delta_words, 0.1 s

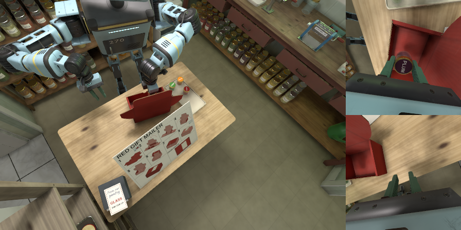R -305 804 445, 28 93 -24, -89 16 -43, 28. L -40 815 492, 1 100 1, 38 1 -92, 43. Base. Camera 950, 9 91 40, 99 -10 0

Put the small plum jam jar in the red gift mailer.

R right 0 tipaway 0 L left 44 down 5 near 22 tipaway 0 close 5
